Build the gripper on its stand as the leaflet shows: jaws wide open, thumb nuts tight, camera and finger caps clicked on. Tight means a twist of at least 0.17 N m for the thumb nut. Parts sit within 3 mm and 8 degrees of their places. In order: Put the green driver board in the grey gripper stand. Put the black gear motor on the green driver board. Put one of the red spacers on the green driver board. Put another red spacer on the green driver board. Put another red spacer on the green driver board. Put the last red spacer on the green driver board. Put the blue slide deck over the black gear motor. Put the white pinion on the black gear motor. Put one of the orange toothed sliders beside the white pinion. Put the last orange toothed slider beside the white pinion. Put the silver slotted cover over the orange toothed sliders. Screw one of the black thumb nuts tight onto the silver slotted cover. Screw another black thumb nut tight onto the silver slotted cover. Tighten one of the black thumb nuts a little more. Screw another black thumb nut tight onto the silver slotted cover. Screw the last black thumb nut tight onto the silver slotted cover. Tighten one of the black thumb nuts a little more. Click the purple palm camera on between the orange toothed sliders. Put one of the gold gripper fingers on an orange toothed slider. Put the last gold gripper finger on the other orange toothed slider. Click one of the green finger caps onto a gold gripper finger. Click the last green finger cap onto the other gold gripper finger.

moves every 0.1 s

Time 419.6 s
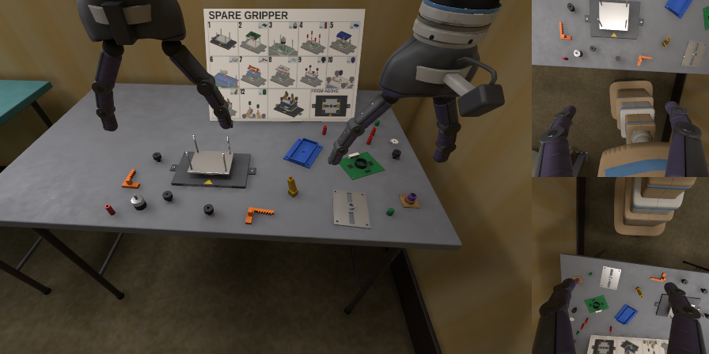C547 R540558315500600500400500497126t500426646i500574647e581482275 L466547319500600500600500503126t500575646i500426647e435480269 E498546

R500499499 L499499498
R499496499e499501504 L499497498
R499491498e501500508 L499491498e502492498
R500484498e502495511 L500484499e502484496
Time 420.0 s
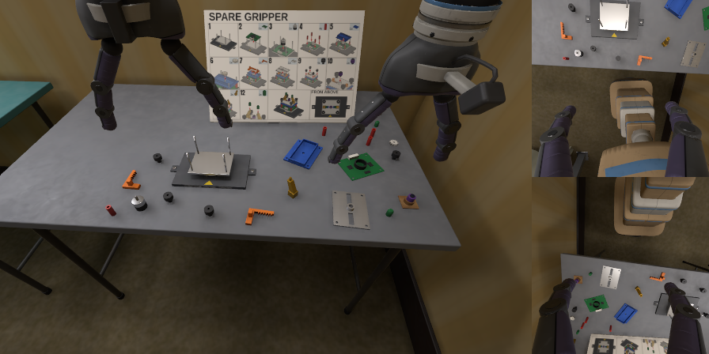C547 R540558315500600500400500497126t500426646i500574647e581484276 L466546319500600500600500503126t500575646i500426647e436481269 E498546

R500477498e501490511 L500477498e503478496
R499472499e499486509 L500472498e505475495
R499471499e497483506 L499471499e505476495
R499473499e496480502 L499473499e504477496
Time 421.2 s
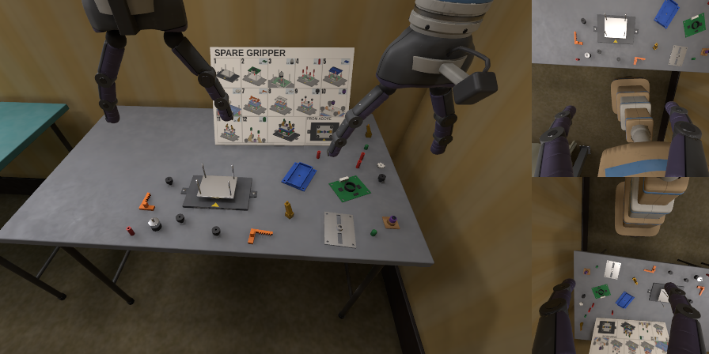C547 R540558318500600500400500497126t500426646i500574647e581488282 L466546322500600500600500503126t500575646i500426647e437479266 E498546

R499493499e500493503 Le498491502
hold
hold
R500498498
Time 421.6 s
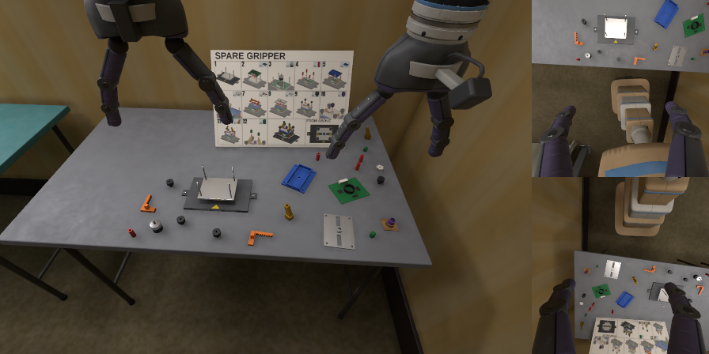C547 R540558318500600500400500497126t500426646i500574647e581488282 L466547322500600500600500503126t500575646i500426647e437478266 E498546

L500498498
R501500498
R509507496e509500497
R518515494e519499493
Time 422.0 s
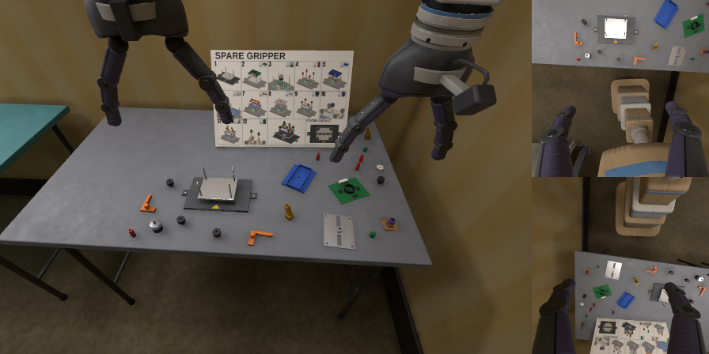C547 R543561317500600500400500497126t500426646i500574647e583488282 L466547322500600500600500503126t500575646i500426647e437478266 E498546

R529523490e530506495
R535528489
R538532488
R539532488
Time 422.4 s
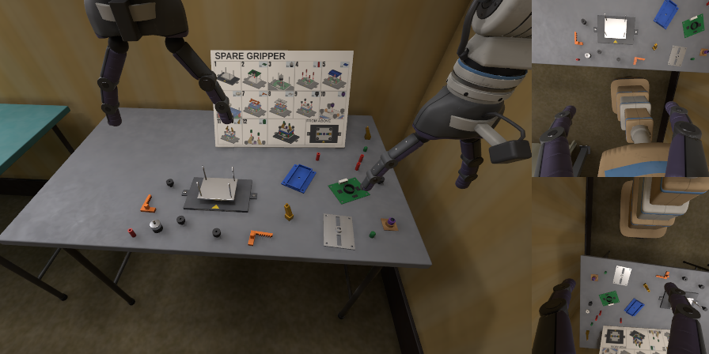C547 R557573313500600500400500497126t500426646i500574647e597493280 L466547322500600500600500503126t500575646i500426647e437478266 E498546

R538532488
R538532488
R537531488
R538531488e529521488
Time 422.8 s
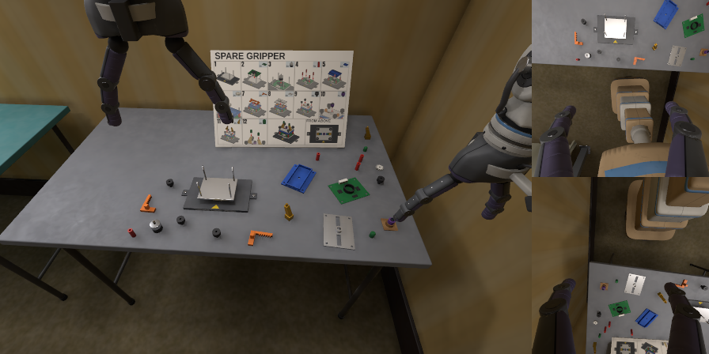C547 R573587309499600500400499497126t500426646i500574647e612503277 L466547322500600500600500503126t500575646i500426647e436478267 E498546

R538531488
R538532488
R535530489501500499500
R531525490
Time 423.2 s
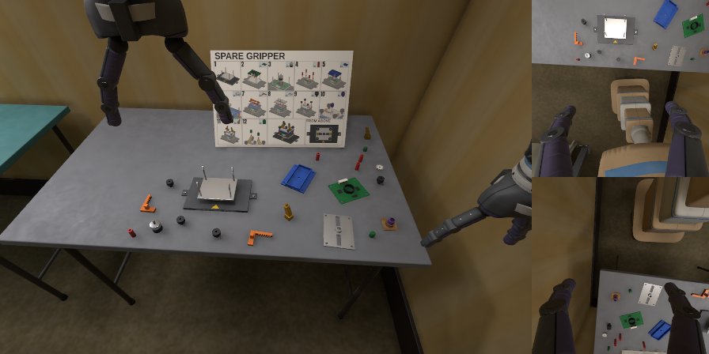C547 R588601305499600500400499497126t500426646i500574647e624513270 L466547322500600500600500503126t500575646i500426647e436478267 E498546

R523519492
R516513494
R507505497
R502500498
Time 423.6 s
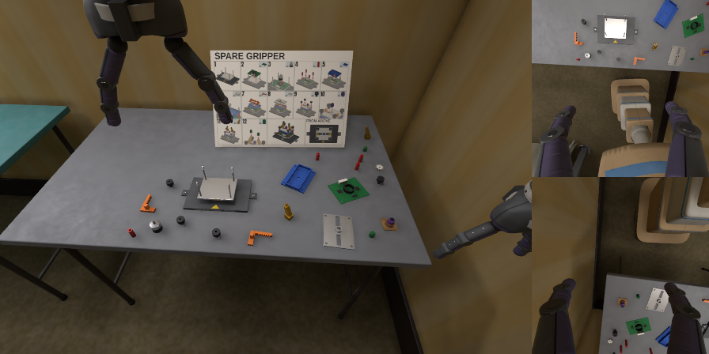C547 R594606303500600500400500497126t500426646i500574647e628519266 L466547322500600500600500503126t500575646i500426647e436478267 E498546

hold
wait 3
R498498499
R498497498
R498497498
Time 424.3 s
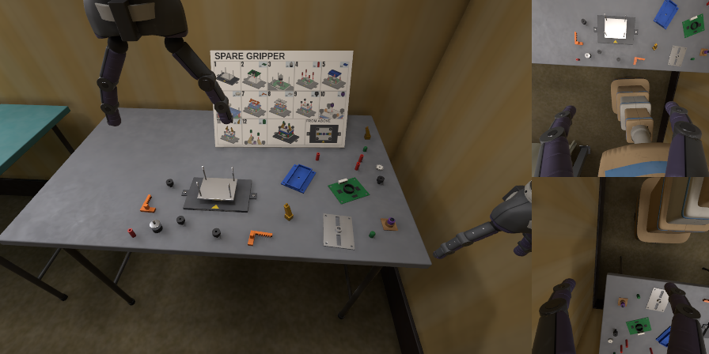C547 R594606303500600500400500497126t500426646i500574647e629519266 L466547322500600500600500503126t500575646i500426647e436478267 E498546

hold
hold
B501501501
B505503505
B512506512
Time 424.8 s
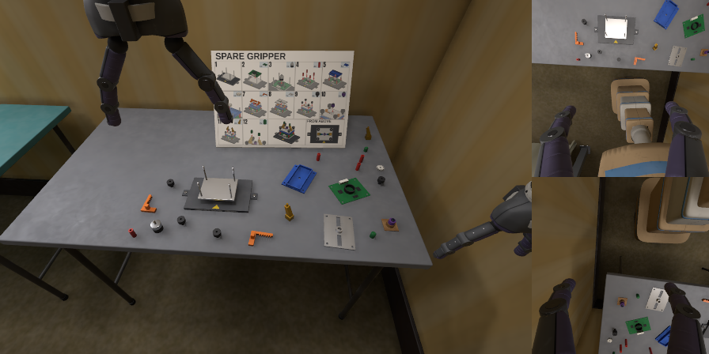C547 R594605303500600501400500497126t500426646i500574647e628518267 L466547322500600500600500503126t500575646i500426647e436478267 E498546

B519510520
B526515527
B531518532
B537521538
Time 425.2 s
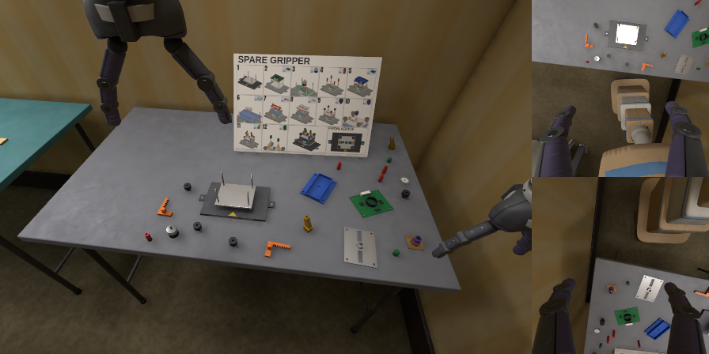C547 R593605303500600500400500497126t500426646i500574647e628518267 L465547323500600500600500503126t500575646i500426647e436478267 E498546

B540524542
B544526546
B545527547
B546527547
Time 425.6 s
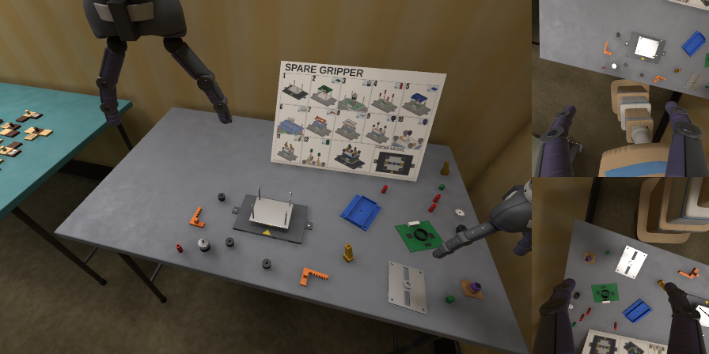C547 R594605303500600500400500497126t500426646i500574647e628518266 L465547322500600500600500503126t500575646i500426647e436478266 E498546

B546528548
B543526545
B540524542
B536521538
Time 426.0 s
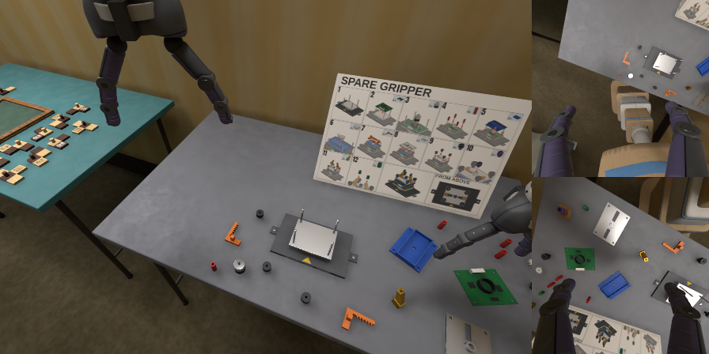C547 R594605302500600500400500497126t500426646i500574647e629518266 L466547322500600500600500503126t500575646i500426647e436478266 E498546

B532518533
B526514527
B519511519
B512507512
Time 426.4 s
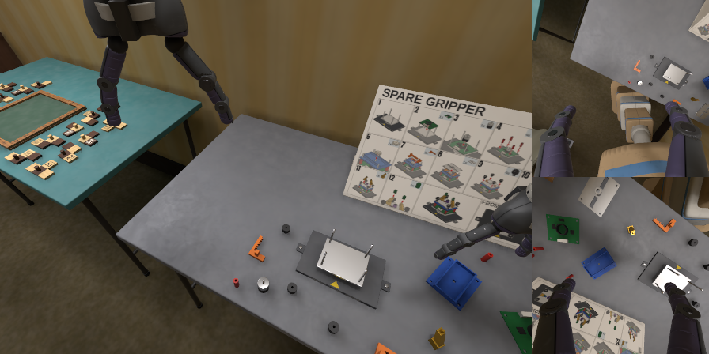C547 R594605302500600500400500497126t500426646i500574647e629519265 L466547321500600500600500503126t500575646i500426647e436478265 E498546

hold
hold
hold
hold
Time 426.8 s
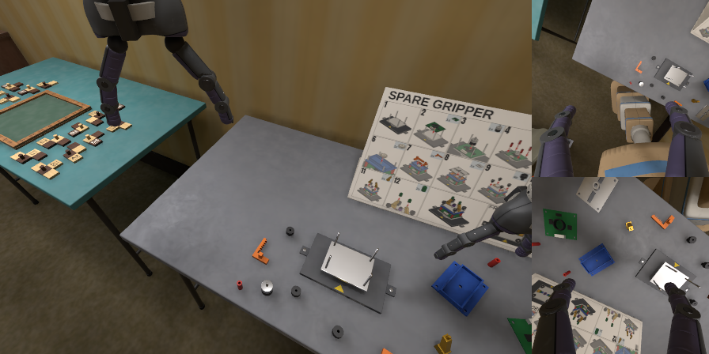C547 R594605303500600501400500497126t500426646i500574647e629519266 L466547322500600500600500503126t500575646i500426647e436478267 E498546

hold
hold
hold
R499498498
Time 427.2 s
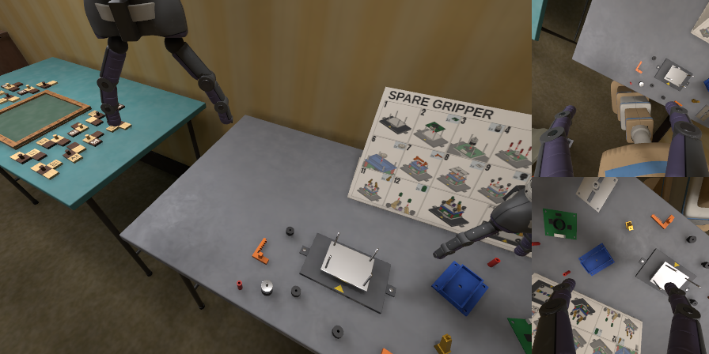C547 R594605303500600500400500497126t500426646i500574647e629518266 L466547322500600500600500503126t500575646i500426647e436478267 E498546

hold
hold
hold
E491502
E467509
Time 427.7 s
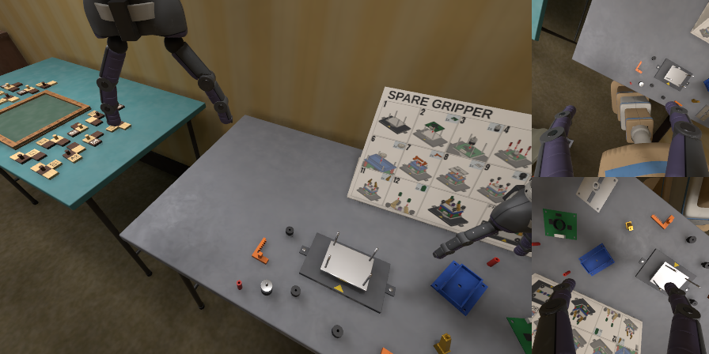C547 R593605303500600500400500496126t500426646i500574647e628518267 L465547322500600500600500504126t500575646i500426647e436478266 E498546

E434517
E400526
E375533
E364536
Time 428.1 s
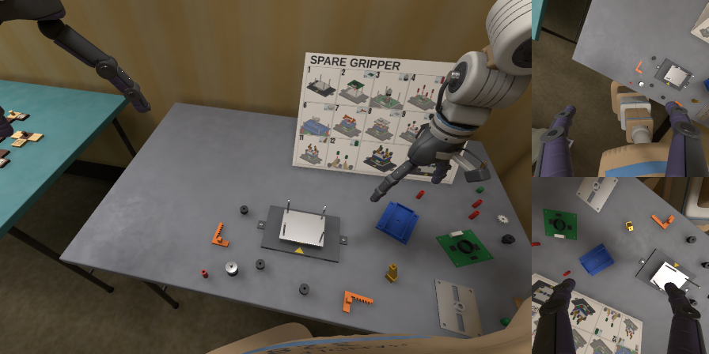C552 R563603332500600500407500463126t500426646i500574647e608517310 L436545307500600500593500537126t500575646i500426647e427476244 E478552

E369534
E388529
E422520
hold
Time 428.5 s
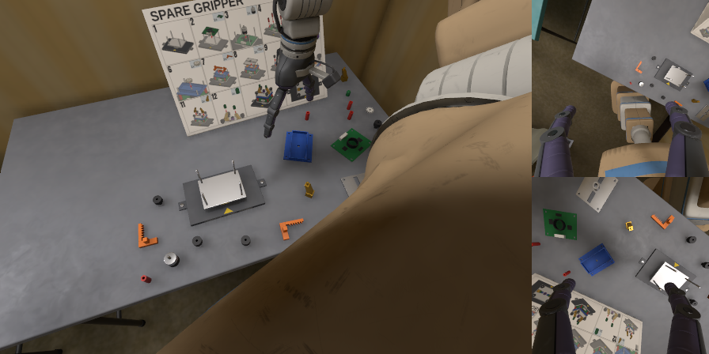C560 R507601353500600500436500423126t500426646i500574647e557514355 L407543270500600500564500577126t500575646i500426647e429474211 E450559

hold
hold
hold
hold
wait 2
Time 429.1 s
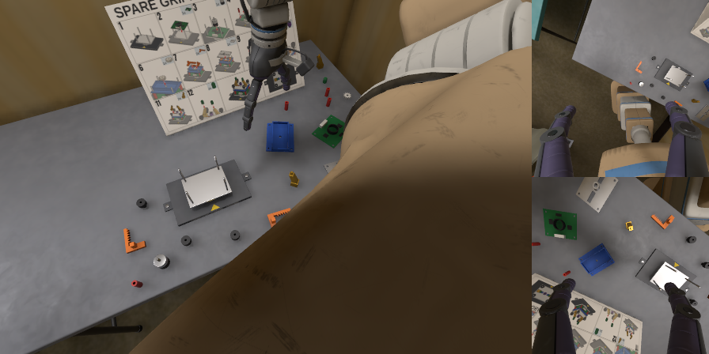C560 R499601354500600500441500419126t500426646i500574647e549514359 L405543264500600500559500581126t500575646i500426647e431474207 E446560

R509505503500499500500t500512500i500488500 L497508487500496500500
R519513508500498500500 L494518476500492500500e472505483
R529521513500497500500t500510499i500490499 L490527464500489500500e459509472
R534525516500497500500t500507499i500490499 L487531458500486500500
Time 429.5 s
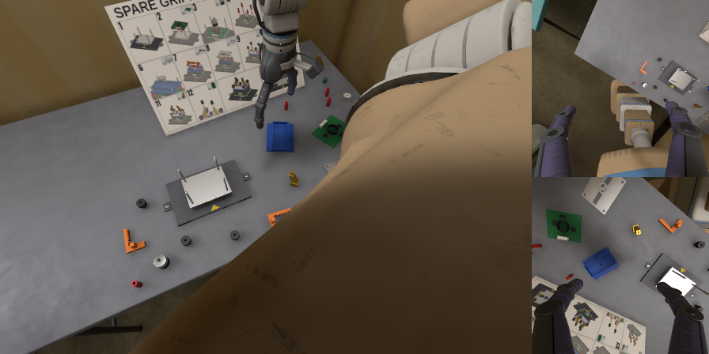C561 R506606357500600500443500418108t500438646i500562647e556519359 L403549257500600500551500586126t500575646i500426647e421475200 E446560

R537527518501497500500t500506500i500489500 L487535455500485500500
R538527518501496500500t500506500i500488500e532534492 L488534456500485500500
R539528518501496500500t500506500i500488500e531532490 L487534456500485500500
R538528518501496500500t500507500i500488500e527526488 L487534456499485500500e471523467
